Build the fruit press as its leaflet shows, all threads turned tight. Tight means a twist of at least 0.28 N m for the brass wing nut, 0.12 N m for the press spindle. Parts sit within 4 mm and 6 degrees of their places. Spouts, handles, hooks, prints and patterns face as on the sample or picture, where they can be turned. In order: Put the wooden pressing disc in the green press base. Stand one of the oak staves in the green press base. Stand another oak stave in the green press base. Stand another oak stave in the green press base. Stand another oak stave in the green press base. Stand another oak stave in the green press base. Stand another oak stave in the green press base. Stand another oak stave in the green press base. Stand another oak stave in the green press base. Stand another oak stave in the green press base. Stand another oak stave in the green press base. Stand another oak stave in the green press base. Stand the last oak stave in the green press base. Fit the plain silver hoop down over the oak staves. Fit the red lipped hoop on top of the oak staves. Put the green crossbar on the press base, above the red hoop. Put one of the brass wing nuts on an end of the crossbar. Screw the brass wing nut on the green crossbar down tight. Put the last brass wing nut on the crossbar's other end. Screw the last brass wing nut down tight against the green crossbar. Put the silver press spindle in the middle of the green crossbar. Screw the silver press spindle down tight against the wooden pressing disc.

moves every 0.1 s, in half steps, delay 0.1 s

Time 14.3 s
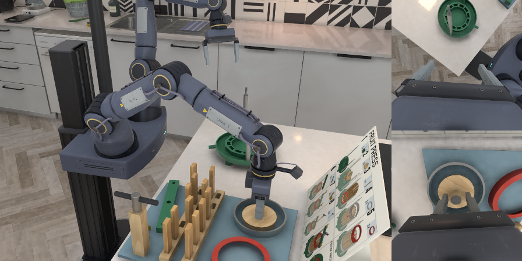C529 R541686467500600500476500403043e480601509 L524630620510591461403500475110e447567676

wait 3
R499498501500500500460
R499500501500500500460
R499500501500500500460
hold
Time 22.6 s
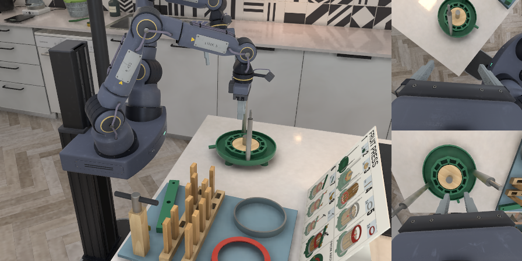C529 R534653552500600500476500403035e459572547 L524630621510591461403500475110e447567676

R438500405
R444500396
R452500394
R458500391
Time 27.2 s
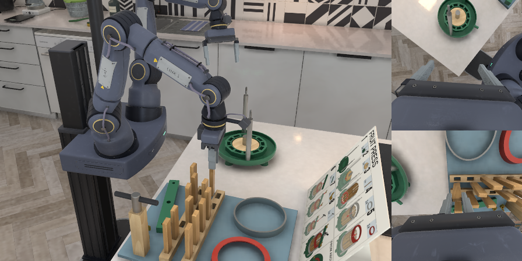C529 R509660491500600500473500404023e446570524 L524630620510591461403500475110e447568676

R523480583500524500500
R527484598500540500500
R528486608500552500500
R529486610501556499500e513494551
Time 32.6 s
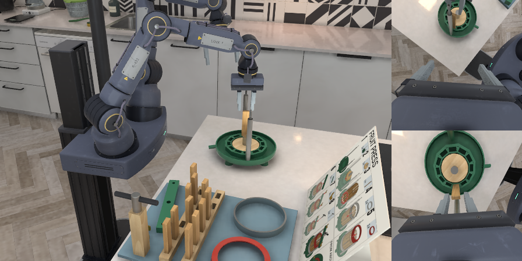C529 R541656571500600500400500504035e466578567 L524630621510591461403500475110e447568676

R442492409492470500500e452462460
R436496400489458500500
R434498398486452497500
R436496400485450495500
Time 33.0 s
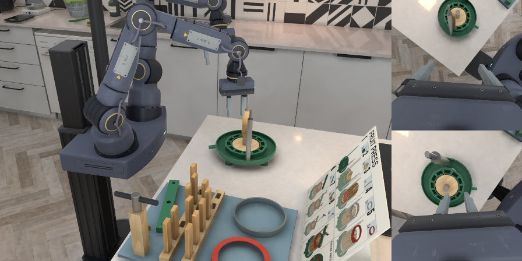C529 R530654553501600493402500480035e456571560 L524630621510591461403500475110e447567676

R437496398485450495500
R438496396485450495500
R438496399486450494500
R439496401486450491500
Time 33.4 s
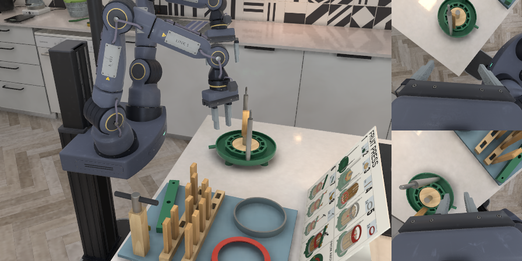C529 R517654532510598485415500447035e442565546 L524630621510591461403499475110e447567676

R439498403488450490500
R438498402490450490500
R438496402490452490500
R441498405490456490500
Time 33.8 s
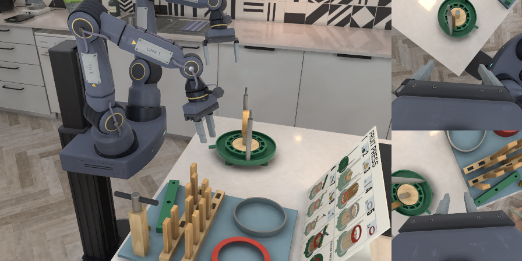C529 R505653512523596484440501420035e423564528 L524630620510591461403500475110e447567675

R447506418493468493500
R457514436496482496500
R473520462
R486522483
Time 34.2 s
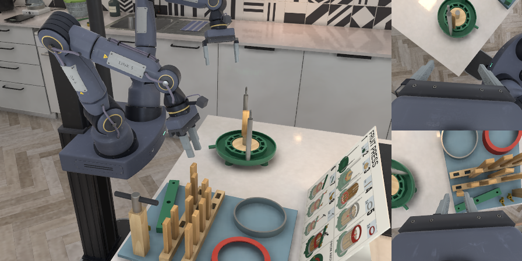C529 R495655496531594485457500410035e406569515 L524630620510591461403500475110e447567675

R496514496
hold
hold
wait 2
R499500501
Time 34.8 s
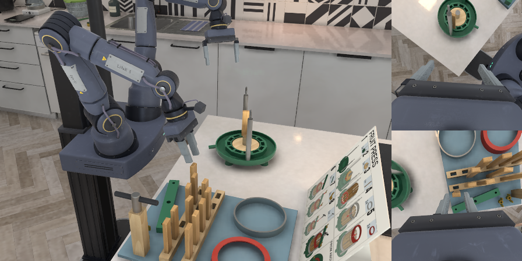C529 R494658494531594485457500410035e406569516 L524630620510591461403500475110e447567675

R500500503
R501500504
hold
R499498501
hold
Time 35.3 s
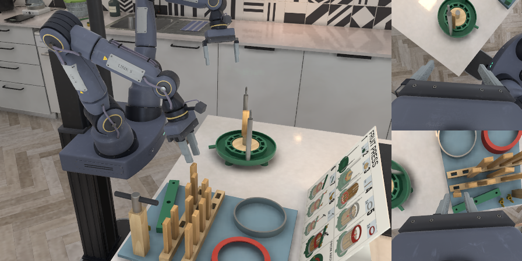C529 R495658495531594485457500410035e407569516 L524630620510591461403500475110e447567675

R497500500
R499506501
R496514501
R496524501
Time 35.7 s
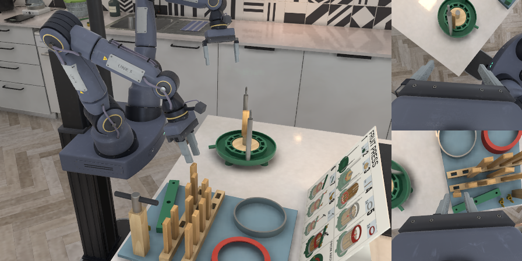C529 R495658495531594485457500410035e407569516 L524630620510591461403500475110e447567675

R497532500
R499528501
R497520500
hold
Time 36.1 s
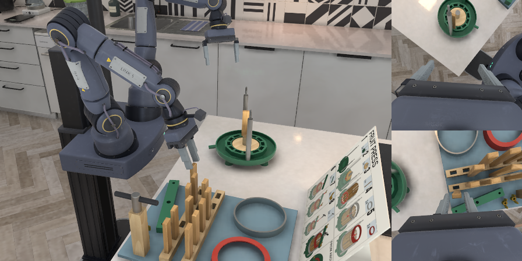C529 R494664495530594485457500410035e412567519 L524630620510591461403500475110e447567675

hold
R499498501
hold
R499500501500500500465
hold
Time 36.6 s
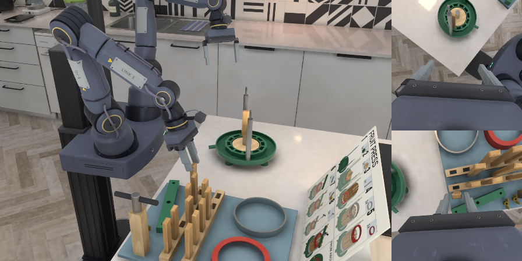C529 R494665495531594485457500410035e413567520 L524630620510591461403500475110e447567675

hold
R499500501
hold
hold
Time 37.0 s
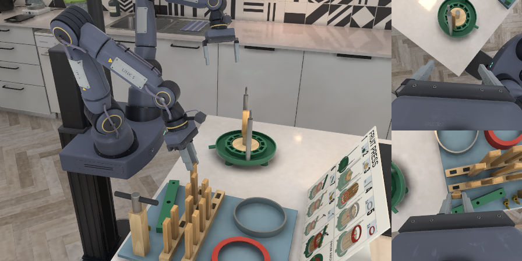C529 R494666495531594485457500410023e413567520 L524630620510591461403500475110e447567675

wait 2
R499496501
R499488501
R499476501
R498464504
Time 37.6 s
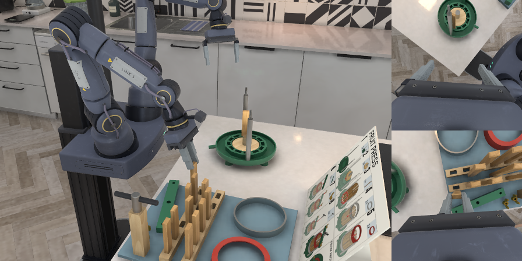C529 R494664495530594485457499410023e413567520 L524630620510591461403500475110e447567675

R501460513e465516472
R509464536500506500500
R517474561500514500500
R527480581500530500500
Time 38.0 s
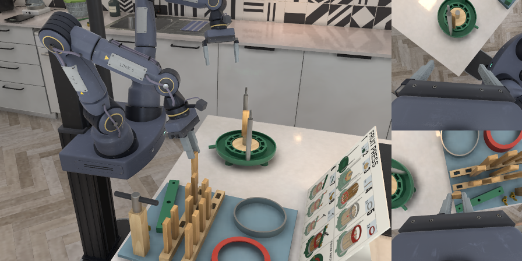C529 R496657500530594484454500411023e407570515 L523630620510591461403500475110e447567675

R538484593500546500500
R552486594501556499500
R562484590501558499500
R568484584501560499500
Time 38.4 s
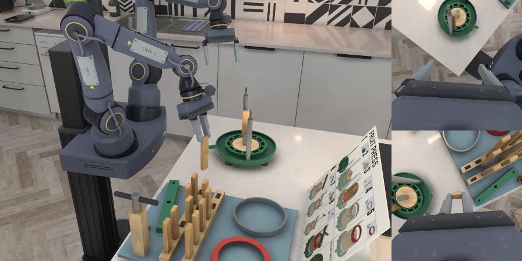C529 R505654518523594475428500431023e418565525 L524630620510591461403500475110e447567675

R570484577500558500500
R576484574500558500500
R576484572500558497500
R579484572500558497500
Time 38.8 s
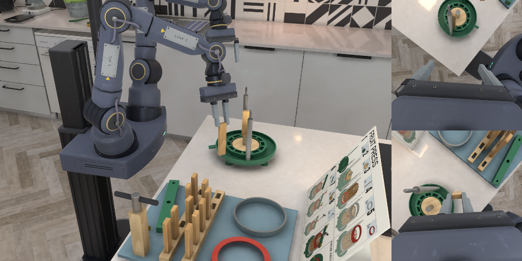C529 R520651534511594468406499466023e439564547 L524630621510591461403500475110e447567675

R576488566500554497500
R572494553501542499500
R563500537500528500500
R545510510
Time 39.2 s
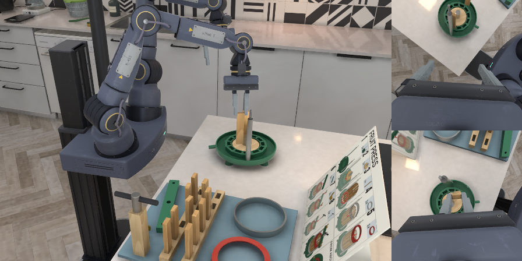C529 R536649547500594466400500501023e458573563 L524630621510591461403500475110e447567676

R526518487501504499500
R509520475
R502516476
R498508486
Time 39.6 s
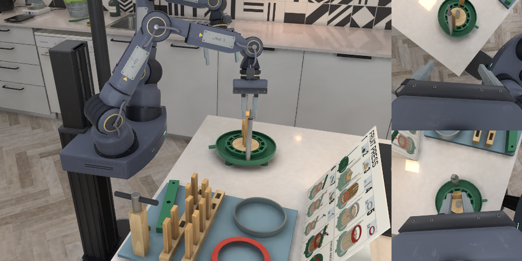C529 R541653545498594466400500505023e466578565 L524630621510591461403500475110e447567676

hold
hold
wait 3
R496498496
hold
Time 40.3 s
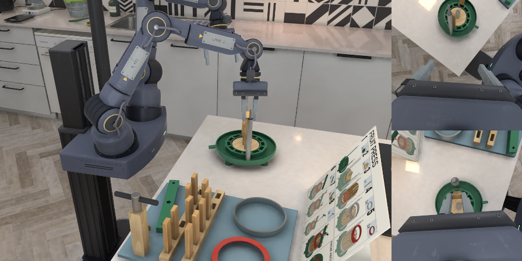C529 R541653544498594466400500504023e466578564 L524630621510591461403500475110e447567676

hold
hold
R499504499
R499510499
R497518500
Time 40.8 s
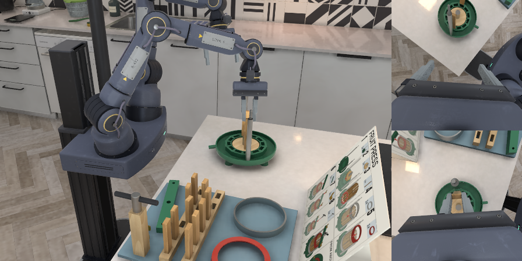C529 R541653544498594466400500504023e466578564 L524630621510591461403500475110e447567676

R497524500
R496526498
R497524497
R499518499
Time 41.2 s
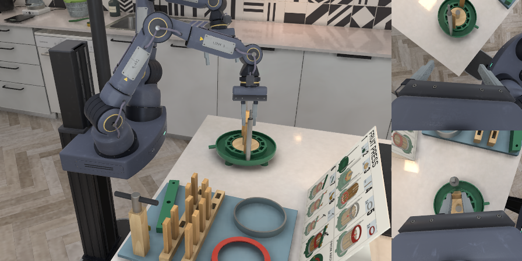C529 R541658544498594466400500504023e467579565 L524630621510591461403500475110e447567676

R499512499
R497506500
R496502498
hold
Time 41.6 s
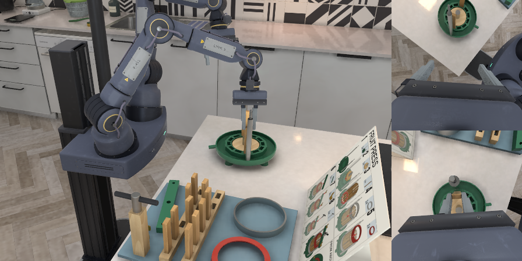C529 R541661544498594466400500504023e468579565 L524630621510591461403500475110e447567676

R497500497500500500500
R499500499500500500510
R499500499500500500507
R497498500
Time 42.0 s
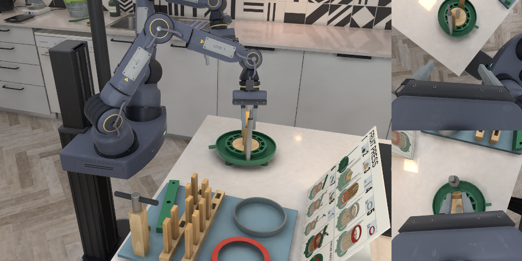C529 R541661544499594466400500504023e468579565 L524630621510591461403500475110e447567676

hold
hold
R497498497
hold
hold
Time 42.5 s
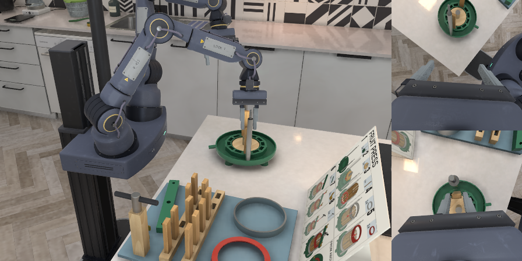C529 R541661544499594466400500504030e468579565 L524630621510591461403500475110e447567676

R497496500
R497488500
R496480498
R492470497
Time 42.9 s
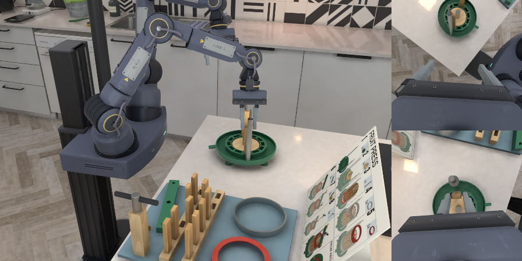C529 R541660544499594466400500504030e468579565 L524630621510591461403500475110e447567676

R482464498
R455470499
R429482498503502500500
R405490496507508499500e426458482
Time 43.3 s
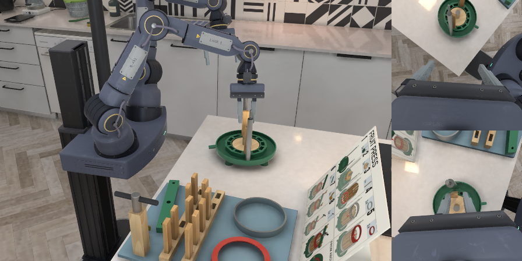C529 R537654543499594466400500504030e463576564 L524630621510591461403500475110e447567676

R393496494511510500500e416458472
R396500488513510499500
R404500477513512499500
R419498452513512499500
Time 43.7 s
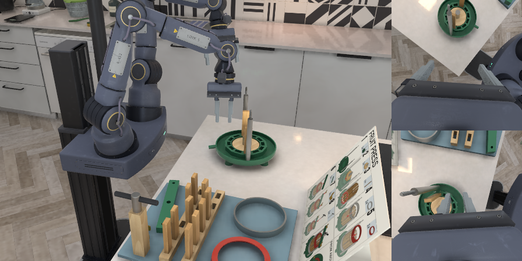C529 R517653542498596472400501510030e446567558 L524630621510591461403500475110e447568676

R431498427513512499500
R445498406513512499500
R459498401513512499500
R471498396514512498500
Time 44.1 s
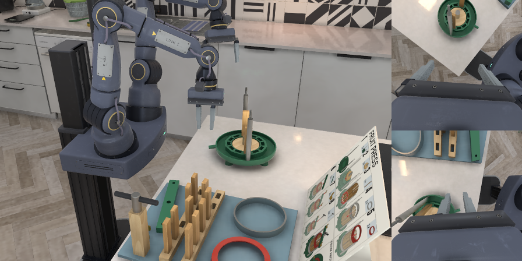C529 R503653529497598482402501518030e433563543 L524630621510591461403500475110e447568675

R478498397513512496500
R481498395513514496500
R482498393513512496500
R485498393511512498500
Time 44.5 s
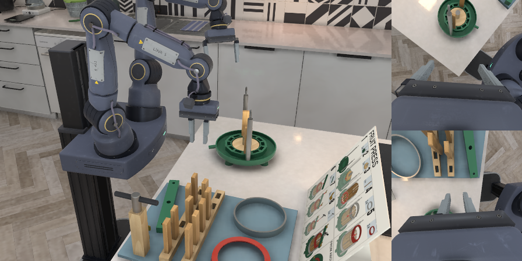C529 R498653507498600492404500527030e430564533 L524630620510591461403500475110e447568675

R486498398509510497500
R488506412506506497500
R489516436503504497500
R493522463501502499500
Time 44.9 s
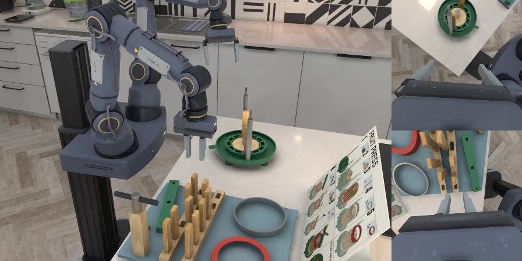C529 R496654487500600499406500533030e436566528 L524630620510591461403500475110e447568675

R496522484
R499514496
hold
hold
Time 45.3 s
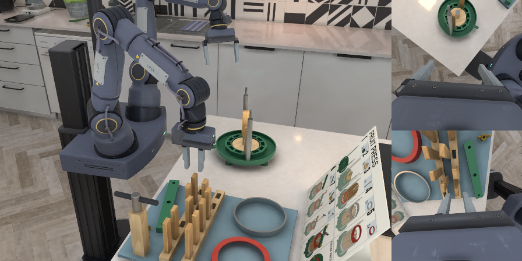C529 R495658481500600500406500534030e440567527 L524630620510591461403500475110e447568676

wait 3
R499498501
R500498503
hold
hold
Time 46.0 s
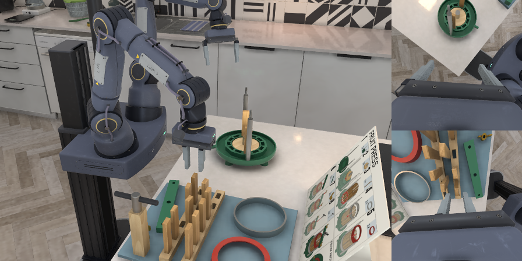C529 R495658482500600500406500534030e440567527 L524630620510591461403500475110e447568676

hold
R496506501500500500493
R496514501
R499528501
R500534500
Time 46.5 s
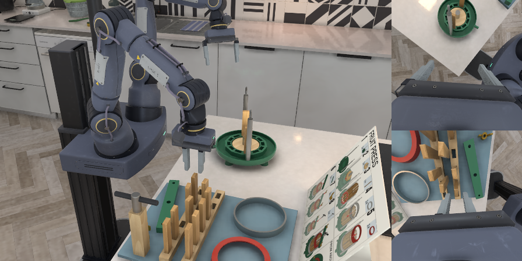C529 R495660482500600500406500534030e440567527 L524630620510591461403500475110e447568676

R499532501
R496522501
R497510500
hold
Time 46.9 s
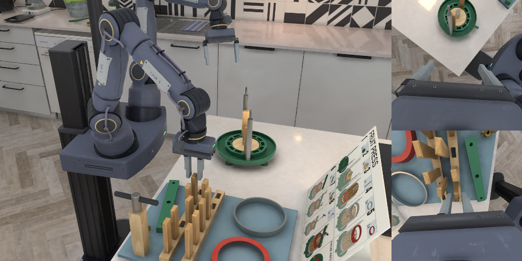C529 R495666482500600500406500534023e444568527 L524630620510591461403500475110e447568676

hold
hold
R499500501500500500477
hold
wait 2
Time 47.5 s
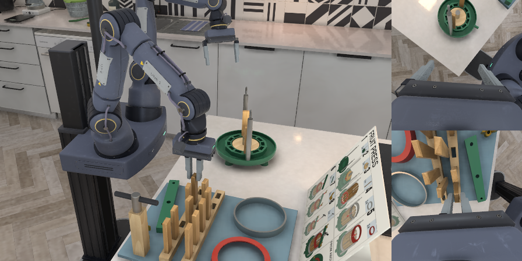C529 R495666482500600500406500534011e444569527 L524630620510591461403500475110e447568676

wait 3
R497496500
R497486500
R499476501
R500466506
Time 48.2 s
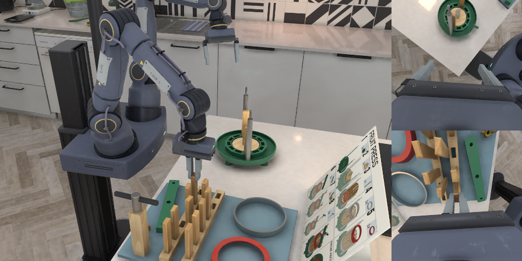C529 R495665482500600500406500534010e444568527 L524630620510591461403500475110e447568676

R502460511
R512462530500498500500
R522464553500492500500
R534468577500482500500
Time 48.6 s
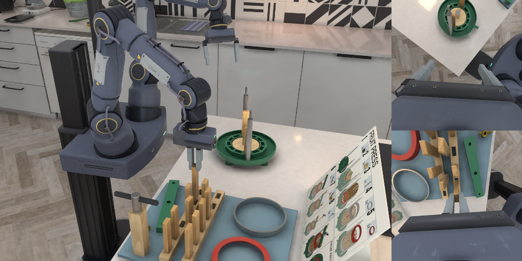C529 R496658484500600500406500534010e440567528 L524630620510591461403500475110e447568676

R540470592500472500500e494492525
R542472597500462500500e501494527
R542472600500456500500
R542472597500454500500
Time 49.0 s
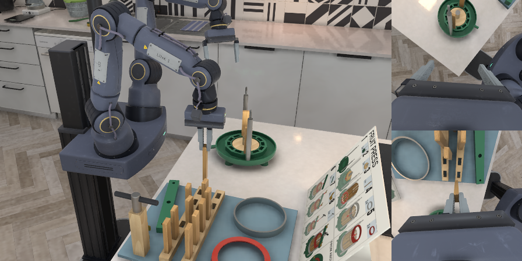C529 R504652502500600500401500516010e438565533 L524630620510591461403500475110e447567675

R544472596500454500500
R547472599501452499500
R549474599501454499500
R551478598500454500500
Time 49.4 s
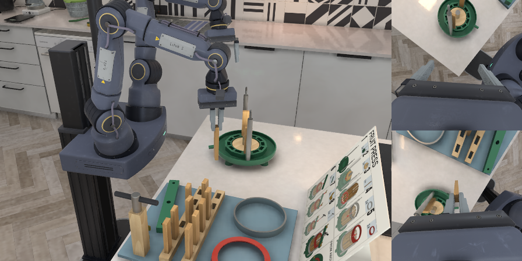C529 R514647522500600499401500483010e440565537 L524630620510591461403500475110e447568675

R555480596501454501500
R557484592501454501500
R562488590501454499500
R570494586501454499500
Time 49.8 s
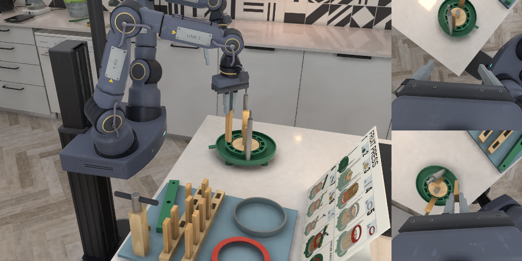C529 R525643542499600500412499452010e449567544 L524630621510591461403500475110e447568676

R574500579501454499500
R581512569500456500500
R584522561501458499500
R575530553501468499500
